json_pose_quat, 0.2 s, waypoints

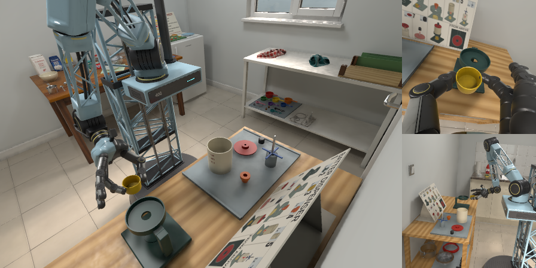R 450 -392 929, 90 -7 -43, 1 -98 18, 48, tips 0 -37 176, 30 96 176, 0 34 178, -30 96 176. Camera 934 -530 1418, -59 55 -59, 72 69 -7
{"arm": {"position": [0.450, -0.392, 0.929], "rotation": [0.075, 0.844, 0.054, 0.528], "gripper": 0.048, "thumb": [0.000, -0.037, 0.176], "index": [0.030, 0.096, 0.176], "middle": [0.000, 0.034, 0.178], "ring": [-0.030, 0.096, 0.176]}}

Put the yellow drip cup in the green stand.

{"arm": {"position": [0.454, -0.392, 0.876], "rotation": [0.104, 0.846, 0.016, 0.522], "gripper": 0.033, "thumb": [0.000, -0.028, 0.174], "index": [0.030, 0.095, 0.176], "middle": [0.000, 0.020, 0.175], "ring": [-0.030, 0.095, 0.176]}}
